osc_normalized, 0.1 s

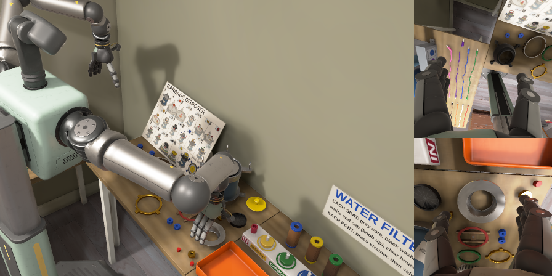R 358 -489 71, -1 1 -100, -100 4 1, 126, tips 0 -74 145, 23 73 147, 0 72 147, -23 74 147. L 476 235 349, 0 0 -100, 0 -100 0, 126, tips 0 76 145, 23 -74 147, 0 -74 147, -23 -74 147. Base. Camera -437 -1033 1201, 64 48 -60, 64 -76 7

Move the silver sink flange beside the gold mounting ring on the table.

[0.008, 0.004, -0.062, 0.000, 0.000, 0.000, -1.00, 0.000, 0.012, 0.007, 0.000, -0.004, 0.007, 0.000, -0.004, 0.007, 0.000, -0.003, 0.007, 0.000, 0.000, 0.000, 0.000, 0.000, 0.000, -1.00, 0.000, 0.000, 0.000, 0.000, 0.000, 0.000, 0.000, 0.000, 0.000, 0.000, 0.000, 0.000, 0.000, 0.000, 0.000]
